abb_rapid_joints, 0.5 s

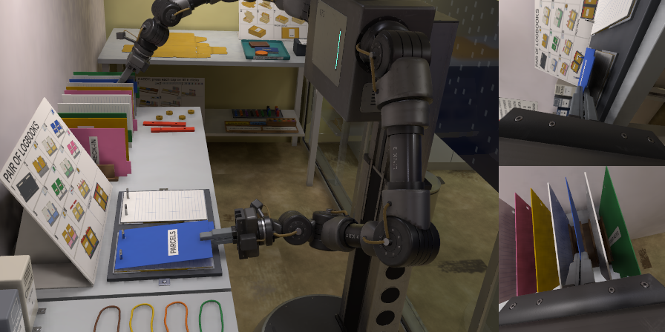R joints 97 60 -120 80 -35 -8 -65, 655 -542 995, 57 -4 -82, -7 -100 1, 1. L joints 3 38 -68 107 63 -13 -67, 469 253 889, 99 -6 -9, -9 1 -100, 0. Torso joints 826. Base. Camera 613 1293 1616, -20 -87 -46, -98 20 5
T_ROB_R: MoveAbsJ [96.8,60.1,-120.5,80.4,-34.9,-7.9,-65.3], vmax, fine, tool0;
T_ROB_R: g_MoveTo 0.6;
T_ROB_L: MoveAbsJ [2.7,38.0,-68.4,107.5,63.1,-12.7,-67.4], vmax, fine, tool0;
T_ROB_L: g_MoveTo 0.3;
Set_torso [826.2];
Set_base [0.0,0.0,0.0];

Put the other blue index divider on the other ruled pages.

T_ROB_R: MoveAbsJ [104.8,61.9,-118.1,83.3,-44.5,-6.7,-64.8], vmax, fine, tool0;
T_ROB_R: g_MoveTo 0.0;
T_ROB_L: MoveAbsJ [-1.0,38.9,-69.0,110.6,65.6,-10.3,-69.9], vmax, fine, tool0;
T_ROB_L: g_MoveTo 14.3;
